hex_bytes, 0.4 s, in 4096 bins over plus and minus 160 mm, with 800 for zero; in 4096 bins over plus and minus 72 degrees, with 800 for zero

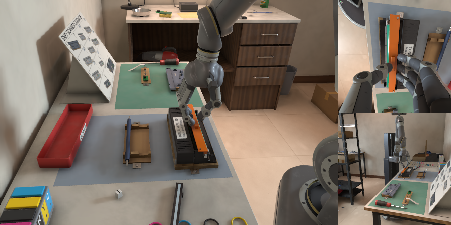R 90 446 750, -11 99 -1, -99 -11 -9, 10, tips 0 -18 176, 30 16 178, 0 16 178, -30 16 178. Camera 547, 1 51 86, 100 -2 0

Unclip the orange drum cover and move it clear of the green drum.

8037E78DA800800800ED6800800800800800800800800800800800800
